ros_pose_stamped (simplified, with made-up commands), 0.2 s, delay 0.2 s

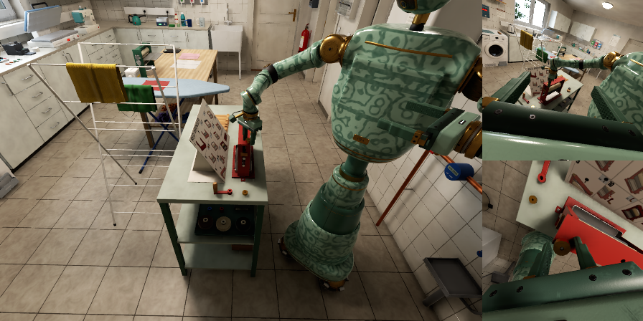R 347 -406 234, 0 0 -100, -13 -99 0, 40. L 437 103 593, -21 -98 -7, -98 20 9, 110. Base. Camera 1022 149 834, -58 -51 -64, -68 74 2
right_pose: {position: {x: 0.3474, y: -0.4058, z: 0.2339}, orientation: {x: 0.998, y: -0.065, z: 0.000, w: 0.001}}
right_gripper: {position: 0.0401}
left_pose: {position: {x: 0.4372, y: 0.1029, z: 0.5926}, orientation: {x: 0.485, y: -0.548, z: 0.404, w: 0.549}}
left_gripper: {position: 0.1100}
base: {forward: 0.0000, left: 0.0000, turn_left: 0.000}

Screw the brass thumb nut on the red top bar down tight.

right_pose: {position: {x: 0.3489, y: -0.4065, z: 0.2327}, orientation: {x: 0.999, y: -0.044, z: 0.002, w: 0.000}}
left_pose: {position: {x: 0.4384, y: 0.1023, z: 0.5926}, orientation: {x: 0.485, y: -0.548, z: 0.404, w: 0.549}}
base: {forward: 0.0001, left: -0.0001, turn_left: 0.000}
